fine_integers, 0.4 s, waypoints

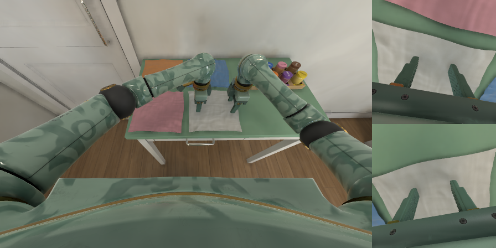R 496 -223 866, -1 0 -100, -100 0 1, 59. L 497 -58 870, 0 0 -100, 100 1 0, 56. Base. Head 0 62. Camera 131 0 1353, 47 0 -88, 0 -100 0
49579,-22266,86559,22165,-22145,-47,5939,49714,-5776,87002,-22054,-22322,36,5601,0,0,0,-5,10806

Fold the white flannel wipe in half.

49670,-22310,86092,22158,-22153,-42,5939,49774,-5734,86562,-22030,-22361,-19,5601,16,-22,-7,4,10801
